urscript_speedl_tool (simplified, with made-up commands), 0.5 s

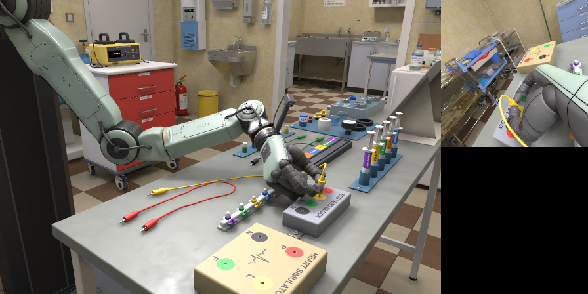R 213 325 669, 79 47 -40, -48 6 -88, 0, tips 22 44 128, 24 70 131, 8 54 75, -14 52 67. Base. Camera 375, 0 33 94, 100 -1 0

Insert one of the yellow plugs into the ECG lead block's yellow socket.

speedl(in_tool([-0.007, 0.001, 0.004, 0.00, 0.00, 0.00]), a=5)
rq_move(254)
set_thumb([0.000, 0.000, 0.000])
set_index([0.000, 0.000, 0.000])
set_middle([0.000, 0.000, 0.000])
set_ring([0.000, 0.000, 0.000])
set_base([0.000, 0.000, 0.000])
